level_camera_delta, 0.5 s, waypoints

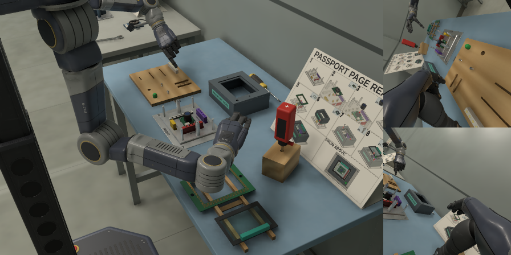R 69 697 888, 22 74 63, 25 -67 70, 96, tips 15 -12 123, 21 106 124, 4 106 125, -13 107 122, -28 104 102. L -120 753 1508, 36 93 8, -24 1 97, 69, tips 15 10 123, 15 -103 124, 6 -44 74, -10 -40 66, -22 -39 60. Base. Camera 845, -3 59 81, 100 6 0

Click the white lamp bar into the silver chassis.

R500500500t500500500 L490528558500476502499t500500501i500500500m500500500r500500500l500500500 B500500500
